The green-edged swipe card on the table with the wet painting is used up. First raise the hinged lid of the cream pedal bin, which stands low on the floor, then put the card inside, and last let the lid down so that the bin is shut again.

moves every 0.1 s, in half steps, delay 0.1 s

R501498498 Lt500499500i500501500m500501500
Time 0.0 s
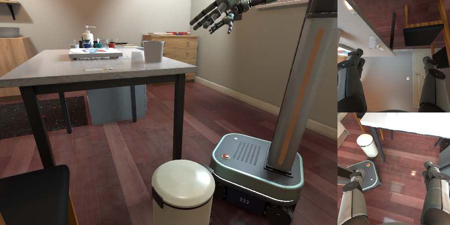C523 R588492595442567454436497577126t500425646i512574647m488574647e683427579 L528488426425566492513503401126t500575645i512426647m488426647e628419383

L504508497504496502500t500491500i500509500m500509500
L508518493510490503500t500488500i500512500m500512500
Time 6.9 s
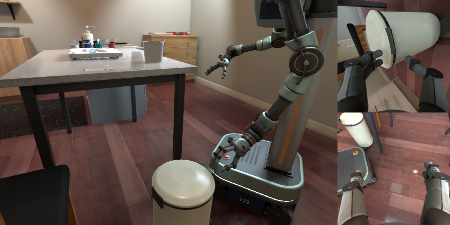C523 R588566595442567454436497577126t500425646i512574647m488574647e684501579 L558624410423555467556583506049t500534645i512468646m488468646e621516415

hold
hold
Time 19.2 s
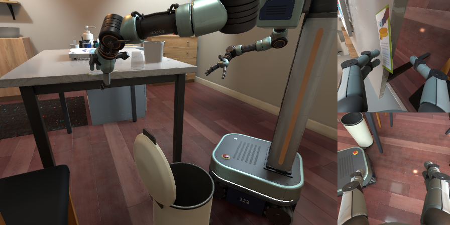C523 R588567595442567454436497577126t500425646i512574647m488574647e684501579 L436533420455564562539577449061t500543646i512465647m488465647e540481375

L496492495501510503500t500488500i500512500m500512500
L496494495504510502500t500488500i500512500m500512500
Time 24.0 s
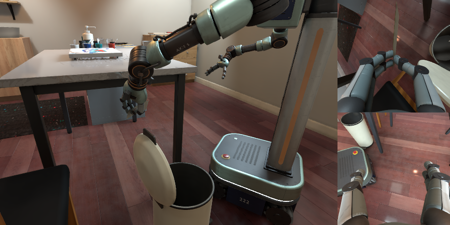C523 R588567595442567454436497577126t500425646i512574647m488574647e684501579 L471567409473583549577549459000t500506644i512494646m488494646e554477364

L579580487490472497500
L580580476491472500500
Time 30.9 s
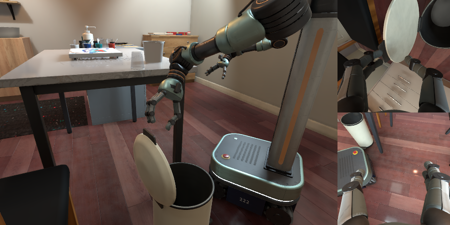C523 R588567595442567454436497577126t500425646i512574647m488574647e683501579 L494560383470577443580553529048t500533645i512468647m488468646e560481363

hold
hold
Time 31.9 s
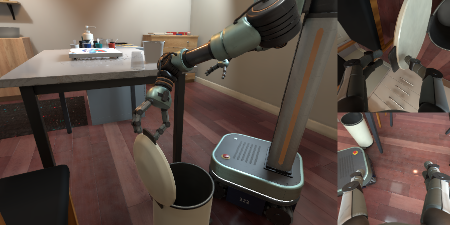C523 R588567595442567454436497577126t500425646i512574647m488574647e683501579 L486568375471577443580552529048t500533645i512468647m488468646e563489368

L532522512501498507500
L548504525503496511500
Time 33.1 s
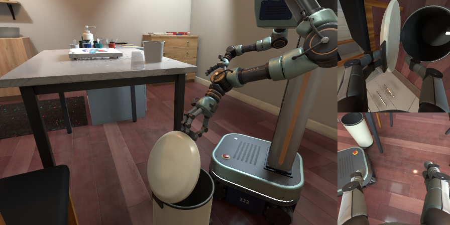C523 R588567595442567454436497577126t500425646i512574647m488574647e683501579 L526582399445570455560571537048t500533645i512468647m488468646e613503382

L557576534506514514500
L549582532504514513500
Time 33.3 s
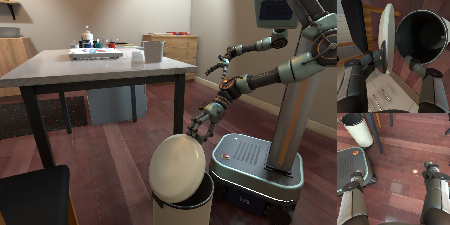C523 R588567595442567454436497577126t500425646i512574647m488574647e683501579 L532589403439568459558573535048t500533645i512468647m488468646e621505390

L541586525503516513500
L534590522503518513500
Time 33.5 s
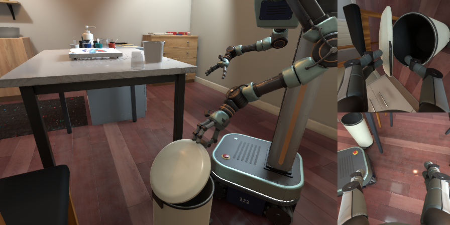C523 R588567595442567454436497577126t500425646i512574647m488574647e683501579 L536598406434565463556576533048t500533645i512468647m488468646e625507397

L529590517502518510500
L521582515499516506500
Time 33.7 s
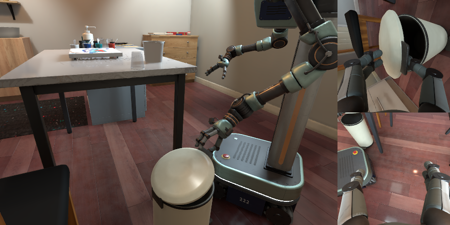C523 R588567595442567454436497577126t500425646i512574647m488574647e683501579 L540608408429563467555578530049t500533645i512468647m488468646e624510402

L512572511497512505500
L508564506498512504500
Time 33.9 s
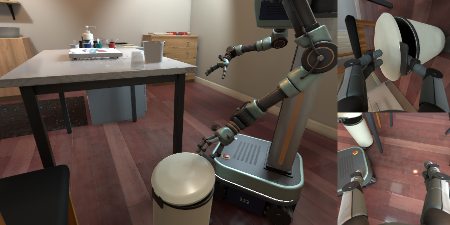C523 R588567595442567454436497577126t500425646i512574647m488574647e683501579 L541615410427561470555579526049t500533645i512468647m488468646e621513406

L505550503498510504500
L504540502
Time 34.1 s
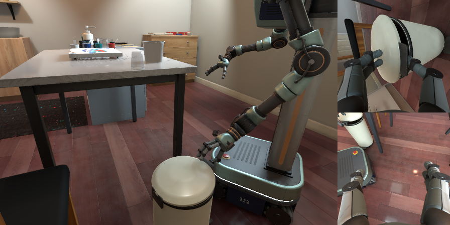C523 R588567595442567454436497577126t500425646i512574647m488574647e683501579 L542621410425560473555580524049t500534645i512468647m488468646e618516408

L502526501499504502500
L500518500
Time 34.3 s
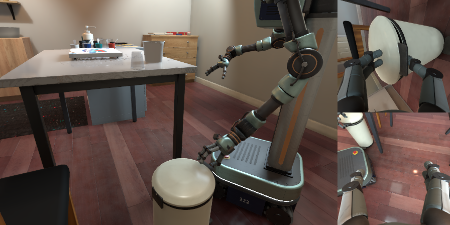C523 R588567595442567454436497577126t500425646i512574647m488574647e683501579 L542624411424559473555581523049t500534645i512468647m488468646e615517410

L498512499
L498506499
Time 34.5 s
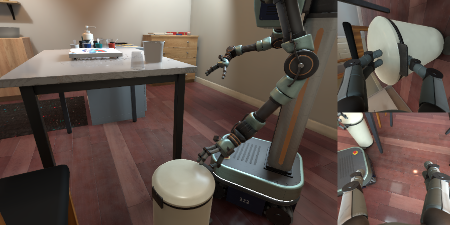C523 R588567595442567454436497577126t500425646i512574647m488574647e683501579 L542626411424559474555581522049t500534645i512468647m488468646e614518411

L498504499498500499500
L499504497
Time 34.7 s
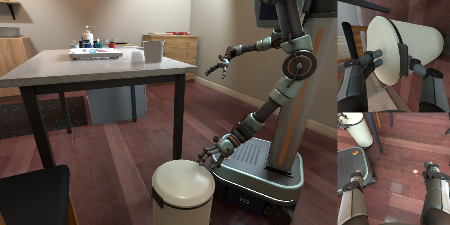C523 R588567595442567454436497577126t500425646i512574647m488574647e683501579 L542626411424559473555581522049t500534645i512468647m488468646e613518411

L500506500
L503506499
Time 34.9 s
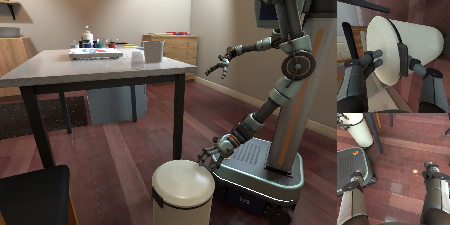C523 R588567595442567454436497577126t500425646i512574647m488574647e683501579 L541627410424559473555581521049t500534645i512468647m488468646e613519412

L513506502
L527504505
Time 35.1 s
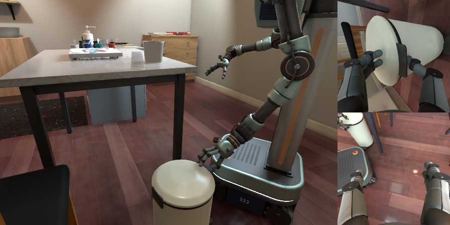C523 R588567595442567454436497577126t500425646i512574647m488574647e683501579 L542627411424559473555581521049t500533645i512468647m488468646e613519412

L543490509
L551470510502500501500
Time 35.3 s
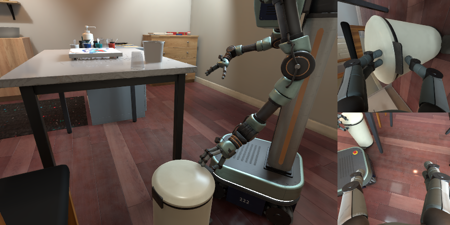C523 R588567595442567454436497577126t500425646i512574647m488574647e683501579 L546627412424559473555581521049t500533645i512468647m488468646e615518413

L547442509
L535422507
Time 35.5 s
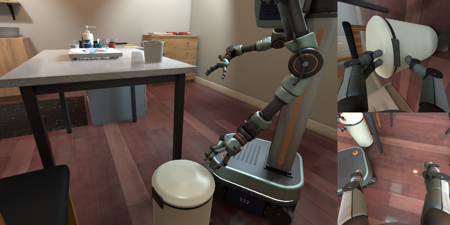C523 R588567595442567454436497577126t500425646i512574647m488574647e683501579 L551622413424559473555581522049t500533645i512468647m488468646e622514411

L525424504
L521442504
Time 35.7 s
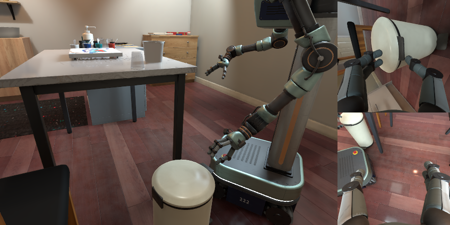C523 R588567595442567454436497577126t500425646i512574647m488574647e683501579 L554613413424559473555581522049t500533645i512468647m488468646e630509409

L511468501
L503488499
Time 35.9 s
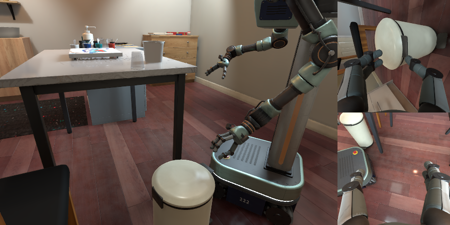C523 R588567595442567454436497577126t500425646i512574647m488574647e683501579 L556609413424559473555581522049t500533645i512468647m488468646e633506408

hold
hold
hold
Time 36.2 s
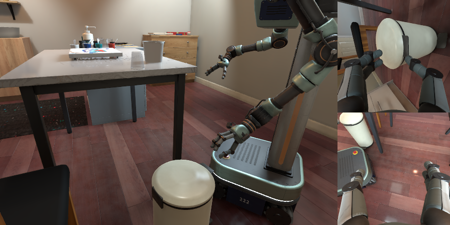C523 R588567595442567454436497577126t500425646i512574647m488574647e683501579 L556609413424559474555581522049t500533645i512468647m488468646e633506408

L500500500
hold
L501502503
hold
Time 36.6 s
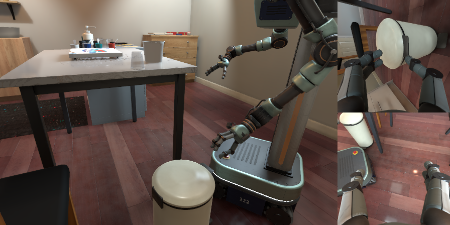C523 R588567595442567454436497577126t500425646i512574647m488574647e683501579 L556609414424559474555581522049t500533645i512468647m488468646e633506408

hold
hold
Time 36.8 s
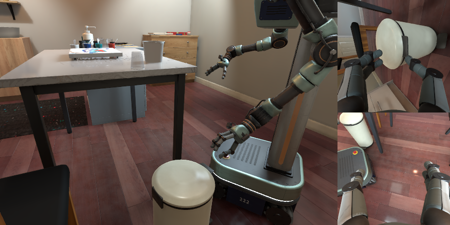C523 R588567595442567454436497577126t500425646i512574647m488574647e683501579 L556610414424559473555581522049t500533645i512468647m488468646e633506408

hold
hold
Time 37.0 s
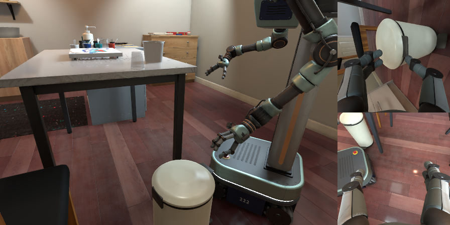C523 R588567595442567454436497577126t500425646i512574647m488574647e683501579 L556610414424559474555581522049t500533645i512468647m488468646e633506408

hold
hold
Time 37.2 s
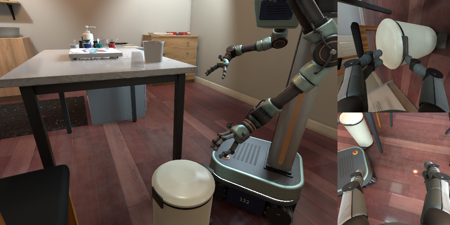C523 R588567595442567454436497577126t500425646i512574647m488574647e683501579 L556610414424559474555581522049t500533645i512468647m488468646e633506408

hold
hold
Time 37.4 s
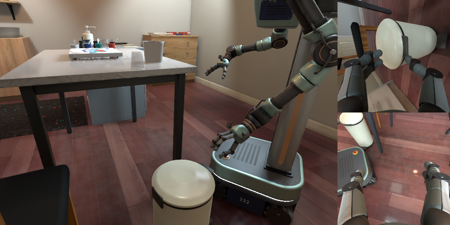C523 R588567595442567454436497577126t500425646i512574647m488574647e683501579 L556610414424559474555581522049t500533645i512468647m488468646e633506408

done
